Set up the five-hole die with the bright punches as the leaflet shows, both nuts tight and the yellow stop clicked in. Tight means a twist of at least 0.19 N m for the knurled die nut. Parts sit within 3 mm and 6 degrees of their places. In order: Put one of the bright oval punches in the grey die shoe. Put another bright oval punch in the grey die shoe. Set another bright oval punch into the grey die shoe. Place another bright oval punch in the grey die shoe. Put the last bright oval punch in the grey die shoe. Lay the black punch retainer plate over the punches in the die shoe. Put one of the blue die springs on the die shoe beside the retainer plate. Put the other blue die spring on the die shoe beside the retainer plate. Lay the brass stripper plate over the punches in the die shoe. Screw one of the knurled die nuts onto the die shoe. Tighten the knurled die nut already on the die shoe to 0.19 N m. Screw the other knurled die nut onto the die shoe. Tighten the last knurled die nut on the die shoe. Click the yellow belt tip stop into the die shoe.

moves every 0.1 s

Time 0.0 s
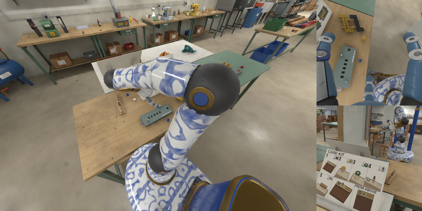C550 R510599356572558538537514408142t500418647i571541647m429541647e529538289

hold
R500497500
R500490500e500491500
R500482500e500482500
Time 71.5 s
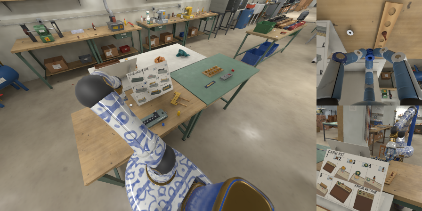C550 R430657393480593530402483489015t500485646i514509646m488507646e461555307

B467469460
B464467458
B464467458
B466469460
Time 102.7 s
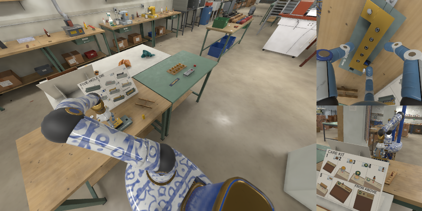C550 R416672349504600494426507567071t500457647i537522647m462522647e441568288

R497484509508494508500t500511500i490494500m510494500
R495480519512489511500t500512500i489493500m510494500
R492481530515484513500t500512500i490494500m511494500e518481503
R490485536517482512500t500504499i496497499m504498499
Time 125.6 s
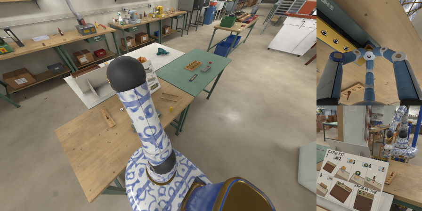C550 R471676349500600500445500416019t500482646i516508646m486509646e485544309

R500499500500555500500t500514493i481492489m517488488
R500499500500555500500i480491488m519487487
R500499500500555500500i481491489
R500499500500555500500i481492489
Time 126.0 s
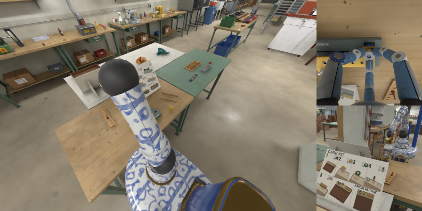C550 R471676349500600500402500481018t500483646i516507646m486509646e481544307

R500499500500555500500
R500499500500555500500e485504492
R500499500500555500500
R500499499500555500500
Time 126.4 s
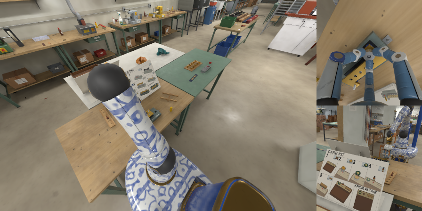C550 R471676349500600500417500556018t500483646i515508646m486509646e475546304

R501499499500556500500
R500499499500555500500e483506491
R500499500500555500500
R500499500500555500500
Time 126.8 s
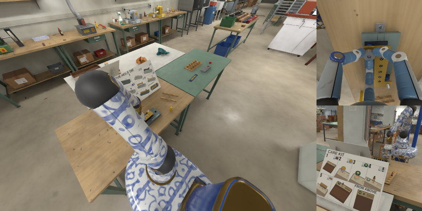C550 R471676349500600500483500599018t500483645i515508646m486509646e468548301

R500499499500555500500e482508490
R500499499501555500500i480493489m519486487
R500499499501555500500
R500499500500555500500e479512489
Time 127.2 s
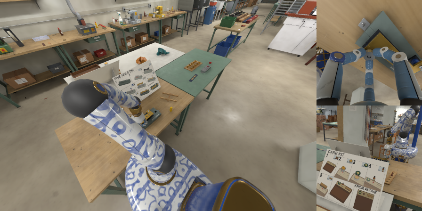C550 R471676349500600500558500581018t500483645i515509646m486508646e460552297

R501499500500555500500
R500499499500555500500
R500499499500555500500e480515490
R500499499500555500500
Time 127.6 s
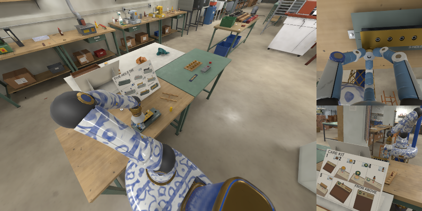C550 R471676349500600500599500515018t500483645i515509646m485508646e452558293

R500499499501555500500
R500499499501555500500e481518490
R500499499500555500500
R500499500500552500500
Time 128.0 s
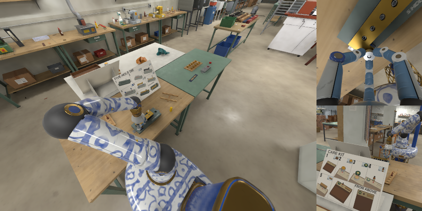C550 R471676349500600500580500441018t500483645i515509646m485508646e444565289

R500499500500533500500
R500499499500513500500
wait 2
Rt500510496i486494493m515490491
R500499500500499500500t500503499i495498498m505496498
Rt500499500i501500500m499500500
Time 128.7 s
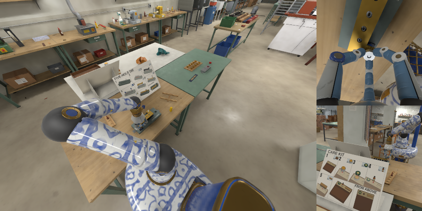C550 R471676349500600500567500426019t500482646i515509646m485508647e442568289

R500499500500495500500i501501500m499501500
R500499500500478500500t500498499i501501499m499501499e505495501
R500500500500459500500t500498499i501501499m498501499
R500500499500448500500t500498500i502501500
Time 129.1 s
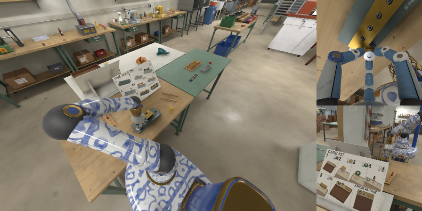C550 R471676349500600500586500449023t500480645i517510646m483510646e444565289

R500500500500445500500t500499500
R500499500500445500500e517484507
R500499500500445500500m499501500
R500500500500445499500t500499500m498501500
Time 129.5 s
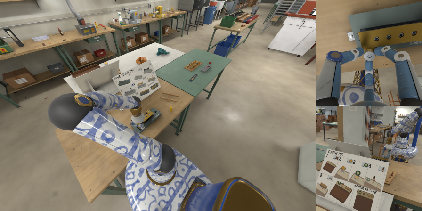C550 R471676349500600500597500525026t500479645i519511646m482510646e452558293

R501500500500445500500t500498501i501501500
R500499500500445500500
R500499500500445500500i501501500e518488509
R500500500500445500500
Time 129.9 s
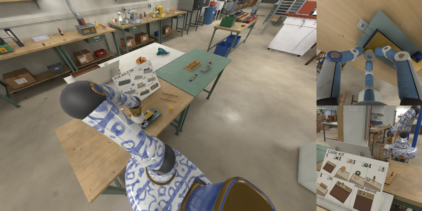C550 R471676349500600500550500587029t500477646i519512646m480511646e460552297

R500500500500445500500m499501500
R500500500500445500500
R500499500500446500500
R500499500500446499500e515494507
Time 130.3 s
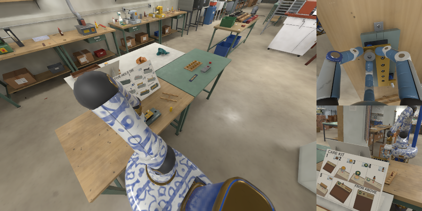C550 R471676349500600500474500597030t500477646i520512646m479512646e468548301

R500500500500445499500
R500500499499445500500
R500500500499445500500
R500499500500446500500
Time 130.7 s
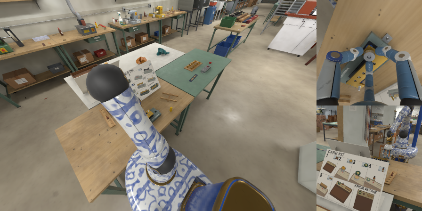C550 R471676349500600500413500549030t500477646i520512646m479512646e475546304

R500500500500446500500e511497505
R500500500500445500500
R500500500500445500500
R500499500500445500500
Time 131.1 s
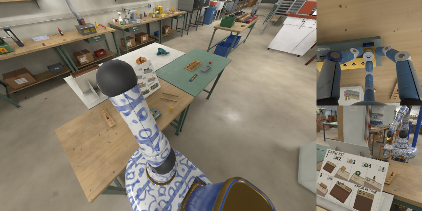C550 R471676349500600500404500472030t500477646i520512646m479512646e480544307

R500499500500445500500
R500500500500446500500
R500500500500446500500
R500500500500445500500e508499504
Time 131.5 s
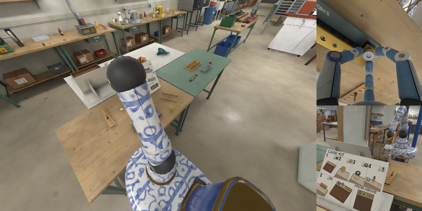C550 R471676349500600500452500412031t500477646i520512646m479512646e486543309

R500500500500449500500
R500500499500467500500
hold
R500499500500498500500
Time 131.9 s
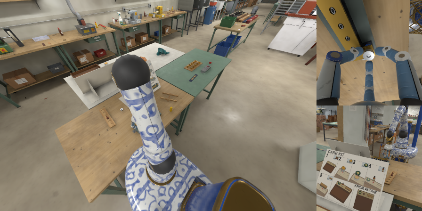C550 R471676349500600500499500400031t500477646i520512646m479512646e488543310

hold
Rt500502500i499499500m502499500
R500501500t500504500i497498500m503498500
R499501501500501500500m503498500
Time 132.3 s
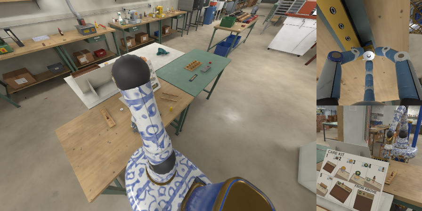C550 R471676349500600500499500400026t500479646i518511646m481511646e487543311

Rt500504500i497498500m504498500
R500500501500501500500t500499500i497498500m504498500
R500500501i501500500
R499501501500504500500m504498500
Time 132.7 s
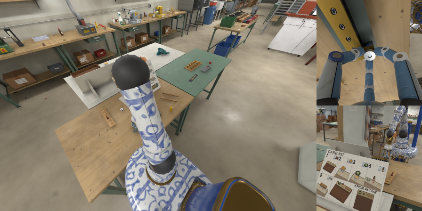C550 R471676350500600500498500400024t500479646i518511647m485509646e487544311

R499501501500522500500t500499500m504498500
R500500500500541500500t500501500i498499500m501499500
R500500500500551500500t500507498i490495496m507495496
R501500500500554500500t500513494i483490491m514490490
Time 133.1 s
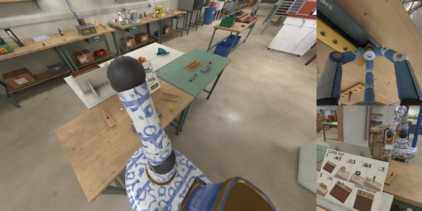C550 R471676350500600500443500418020t500481646i517509646m487508646e485544310

R501500501500555500500t500515492i480489488m519488487
R500499500500555500500t500513493m518489488e486502492
R500499500500554500500
R500499499500554500500m517490489
